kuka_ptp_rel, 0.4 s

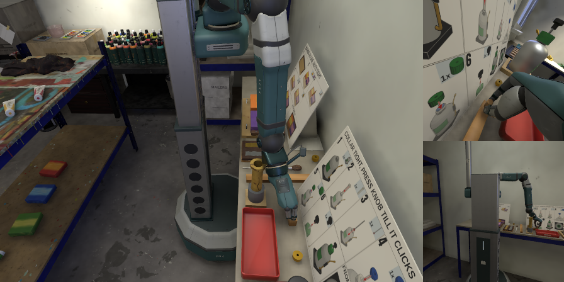R joints 73 78 93 -31 23, 249 -526 49, 25 0 -97, -3 -100 0, 2, tips 15 35 124, 16 58 126, 6 44 66. Torso joints 898. Base. Camera 56 -996 735, -5 77 -64, 100 2 -6

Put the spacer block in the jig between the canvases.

PTP_REL {A1 -0.80, A2 -7.54, A3 8.06, A4 -0.57, A5 -0.16}
GRIP(0.0)
SET_middle({middle_x 0.1, middle_y 1.1, middle_z -1.5})
